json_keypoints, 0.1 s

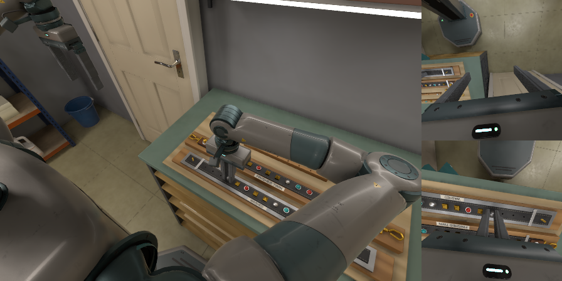R 447 -103 54, 0 0 -100, 7 100 0, 13. L 401 398 334, 0 0 -100, 0 100 0, 128. Base. Camera 118 -285 666, 54 39 -74, 51 -86 -8
{"right": {"points": [446.7, -103.2, 174.4, 445.7, -119.6, 54.4, 447.9, -86.9, 54.4]}, "left": {"points": [401.7, 398.6, 453.5, 401.5, 472.1, 333.3, 401.2, 324.1, 333.8]}, "base": [0.0, 0.0, 0.000]}

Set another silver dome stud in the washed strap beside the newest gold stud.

{"right": {"points": [446.7, -103.3, 167.7, 446.1, -113.4, 47.7, 447.5, -93.4, 47.7]}}
